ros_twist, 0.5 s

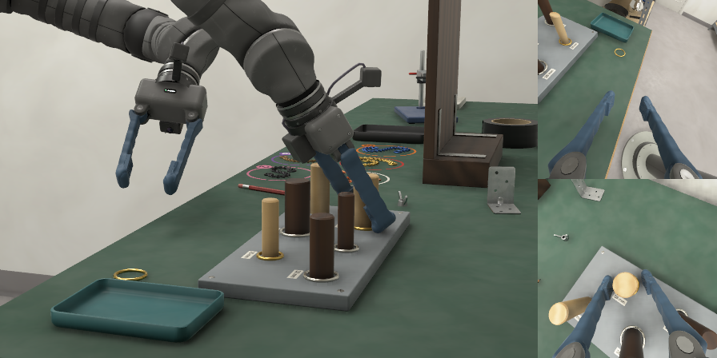R 713 -381 38, 50 17 -85, 33 -94 1, 55. L 418 -307 73, -21 -73 -65, -98 17 12, 50. Camera 533 -1522 332, 4 98 -21, 100 -4 0

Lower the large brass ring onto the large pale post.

right_twist: {linear: {x: -0.004, y: -0.001, z: 0.116}, angular: {x: 0.01, y: 0.00, z: 0.01}}
right_gripper: {position: 0.055}
left_twist: {linear: {x: 0.001, y: -0.014, z: 0.022}, angular: {x: 0.00, y: 0.00, z: 0.05}}
left_gripper: {position: 0.050}
